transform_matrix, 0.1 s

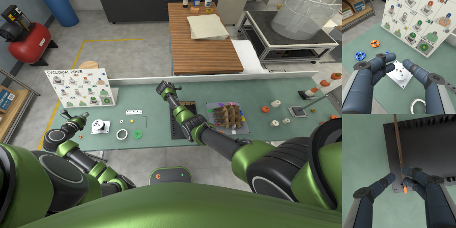R 667 -80 89, -4 -39 -92, -100 6 2, 13, tips 0 -16 145, 12 14 146, -12 15 146. L 458 507 255, 63 44 -64, 57 -82 0, 13, tips 0 15 145, 12 -14 146, -12 -14 146. Base. Camera 98 -2 920, 46 -3 -89, -6 -100 0
right matrix: -0.052 -0.998 -0.040 0.667 -0.917 0.063 -0.394 -0.080 0.396 0.016 -0.918 0.089; gripper: 0.013; thumb: 0.000 -0.016 0.145; index: 0.012 0.014 0.146; middle: -0.012 0.015 0.146
left matrix: 0.528 0.571 0.629 0.458 0.367 -0.821 0.437 0.507 0.765 0.000 -0.644 0.255; gripper: 0.013; thumb: 0.000 0.015 0.145; index: 0.012 -0.014 0.146; middle: -0.012 -0.014 0.146
base: 0.000 0.000 0.000

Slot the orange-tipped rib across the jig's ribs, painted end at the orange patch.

right matrix: -0.005 -0.997 -0.073 0.659 -0.901 0.036 -0.433 -0.083 0.435 0.064 -0.898 0.077; gripper: 0.014; thumb: 0.000 -0.016 0.146
left matrix: 0.528 0.570 0.629 0.458 0.367 -0.821 0.437 0.507 0.766 0.000 -0.643 0.255; thumb: 0.000 0.016 0.145
